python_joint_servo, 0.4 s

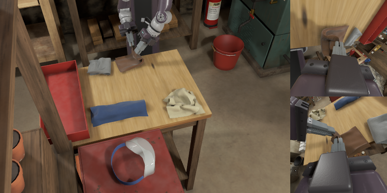R joints -4 49 68 92 5 -92 15, 406 -183 886, 89 -2 -45, -12 -97 -20, 3. L joints -28 60 29 62 75 34 -30, 466 -165 888, -1 -61 -79, 16 -78 60, 2. Torso joints 816. Base. Camera 1671 -406 1874, -66 15 -74, 25 97 -3
right.servo_j([-0.076, 0.853, 1.193, 1.599, 0.090, -1.608, 0.269])
right.gripper.move(0.003)
left.servo_j([-0.493, 1.055, 0.499, 1.076, 1.317, 0.590, -0.517])
left.gripper.move(0.002)
torso.move(0.816)
base.move(0.000, 0.000, 0.000)

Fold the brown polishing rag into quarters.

right.servo_j([0.023, 0.878, 1.192, 1.568, 0.018, -1.597, 0.480])
right.gripper.move(0.002)
left.servo_j([-0.534, 1.141, 0.395, 1.066, 1.282, 0.568, -0.199])
left.gripper.move(0.000)
